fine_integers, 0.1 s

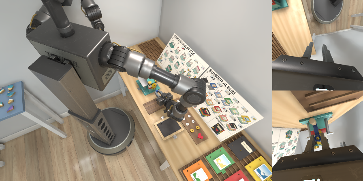R 245 -421 88, 58 72 -37, -78 63 0, 21. L 330 59 278, 0 0 -100, -44 90 0, 32. Base. Camera -341 -548 1027, 48 26 -84, 42 -91 -4
24517,-42106,8782,-8571,18050,5847,2069,32997,5927,27760,7158,-30583,9,3171,0,0,0

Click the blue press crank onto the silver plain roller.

24497,-41929,8665,-8597,18061,5826,0,33030,5959,27740,7161,-30594,14,3171,-20,0,0
